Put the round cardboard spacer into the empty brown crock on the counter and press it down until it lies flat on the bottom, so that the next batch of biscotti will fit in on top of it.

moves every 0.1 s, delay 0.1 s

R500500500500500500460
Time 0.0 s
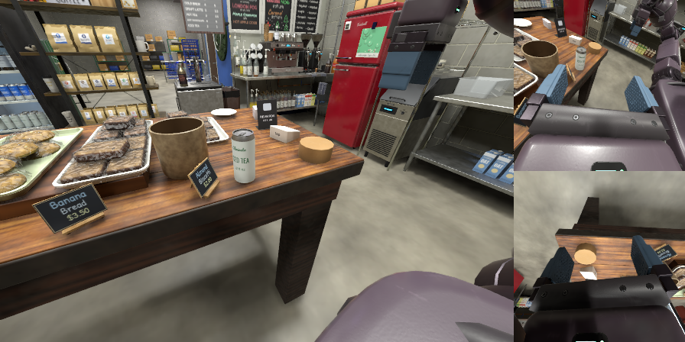C533 R565511339500600500422500438094e632505303 L438495279566510575575492435094e370565222

R499502503501501500460
R498505509502502501460e499505505
R495512521505506502500e498511510
R492520536509510503500e496513513
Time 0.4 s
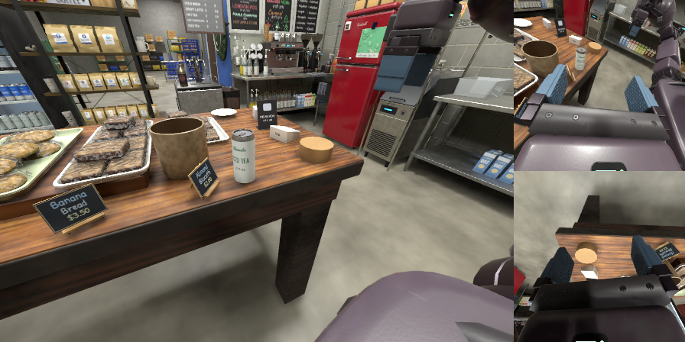C533 R564512341499600502421501439091e631506304 L438495280566510575575493435094e370565222

R490526546512513504460e495515514
R489527550513513504460e495512513
R489527550514514505460e495509512
R489527551514514505460e494504511
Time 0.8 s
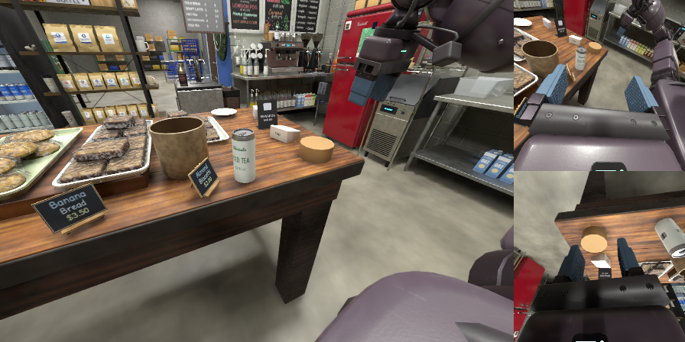C533 R560523359496598518411505455054e630511309 L438495279566510575575492435094e370565222

R489528551514514505460e493502511
R489529552514514504460e491500512
R489528551514514505500e489497513
R489527550514514505500e487493514
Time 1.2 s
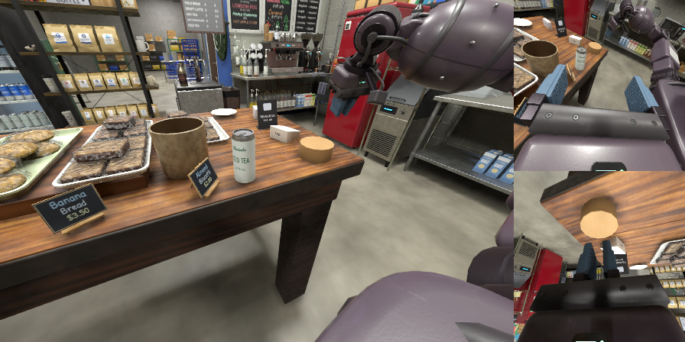C533 R555534381496593537403506475014e626512314 L438495279566510575575492435094e370565222

R490527550513513505500e484492516
R490530549511511504500e480489518
R490531548509509503500
R490530545508507503500
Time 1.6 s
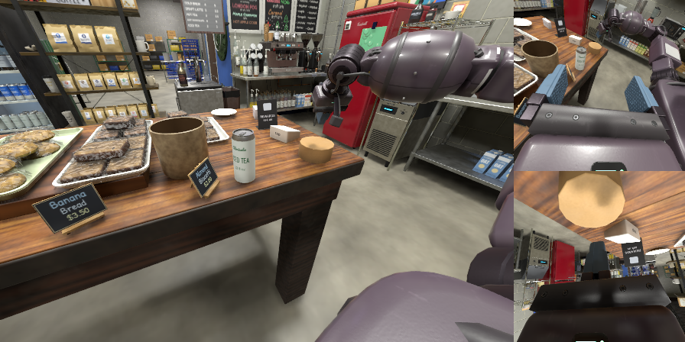C533 R551546401498585552400502493000e620508320 L438495279566510575575492435094e370565222

R493524535506505502500
R495517523504504501500
R497509512
hold
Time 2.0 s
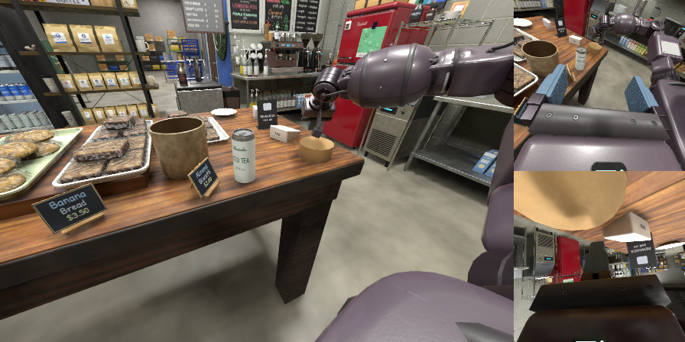C533 R548555414500581558400501500000e610503327 L438495279566510575575492435094e370565222

hold
hold
hold
R501503500
R501507500
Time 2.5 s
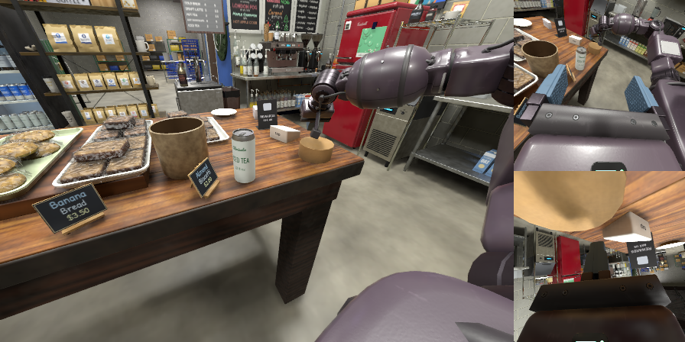C533 R548556414500581559400500500000e609503328 L438495279566510575575492435094e370565222

R502513499
R502515499
R502515499
R501512499
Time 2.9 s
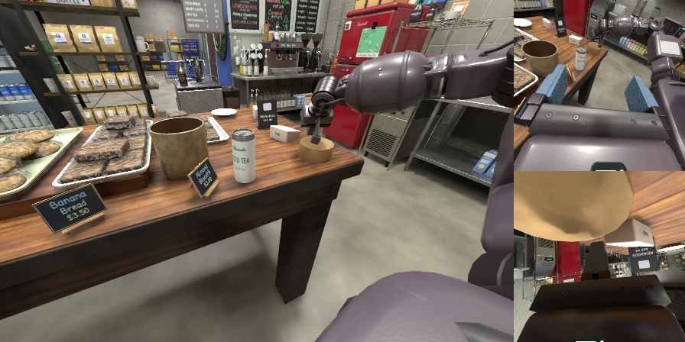C533 R549561414500581559400500500000e609503328 L438495279566510575575492435094e370565222

R500508500
R499505500
hold
hold
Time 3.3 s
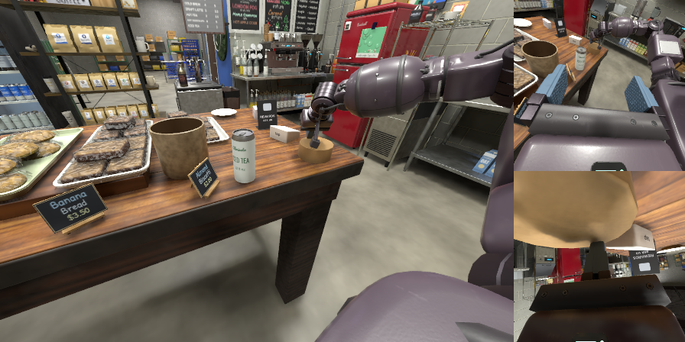C533 R549563414500581559400500500000e609503329 L438495279566510575575493435094e370565223

hold
R502504498
R503504494
R507504487
R510504482
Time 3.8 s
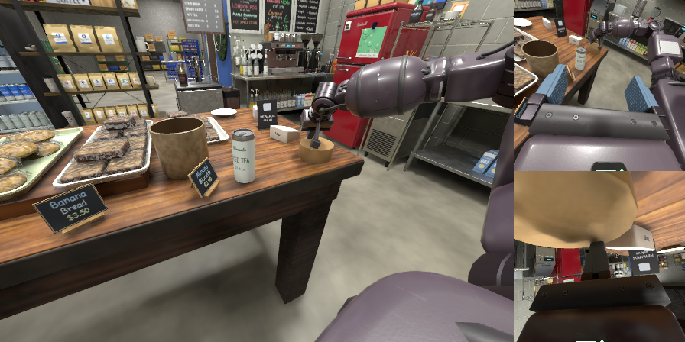C533 R549563413500581559400500500000e610504328 L438495279566510575575492435094e370565222

R512504478
R512504477
R512504477
R511504479
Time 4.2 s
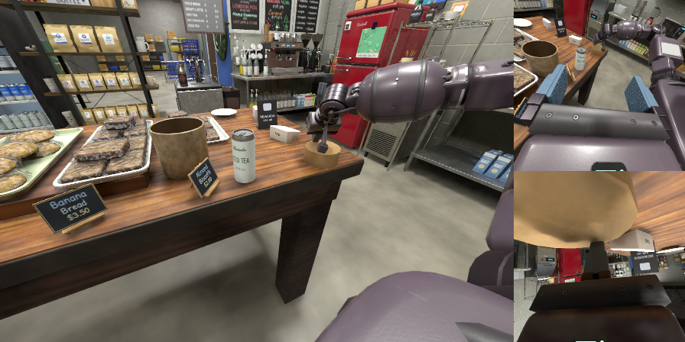C533 R553563405500581559400500500000e617508323 L438495279566510575575492435094e370565223

R509504484
R506504490
R503501495
R502498498
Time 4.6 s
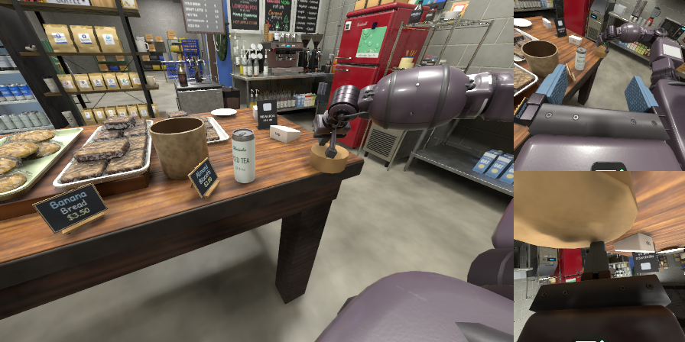C533 R556563398500581559400500500000e623511318 L438495279566510575575492435094e370565223

R502492500
R501488500
R500491500
R500497500
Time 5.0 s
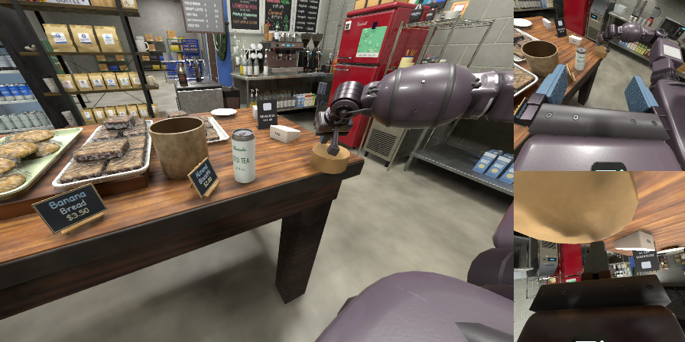C533 R557560398500581559400500500000e624512317 L438495279566510575575493435094e370565222

hold
hold
R500499498501500502540
R501497495501501505540
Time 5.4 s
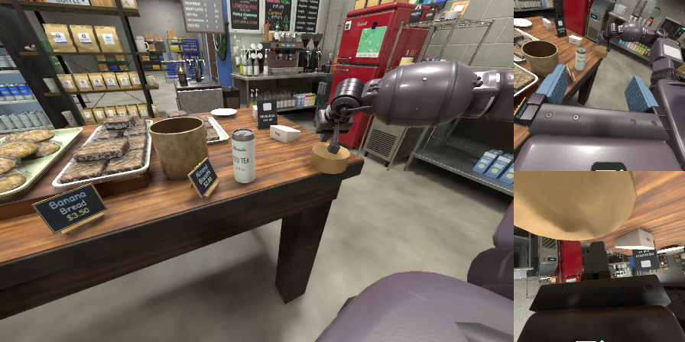C533 R557560398500581559400500500000e624512317 L438495279566510575575492435094e370565222

R504494489502503510540
R506491483504504515540
R508489480505505518540
R508488479505505519540
